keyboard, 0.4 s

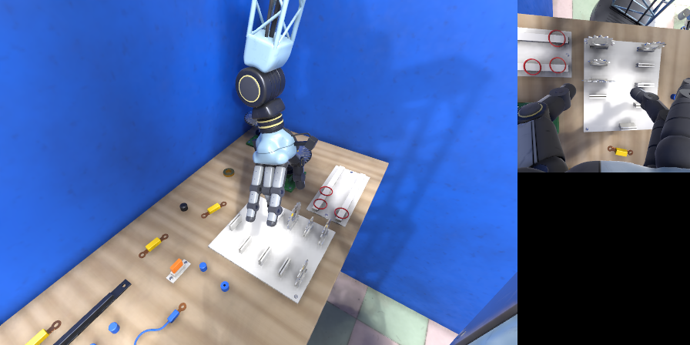R 70 482 467, 25 93 -28, -57 -9 -82, 93, tips 0 -60 176, 30 123 159, 0 57 178, -30 122 160. Camera 597, -1 66 75, 100 1 0

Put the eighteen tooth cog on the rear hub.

> d9 r1 s6 i4 e2 j16 ring 0 1 -1
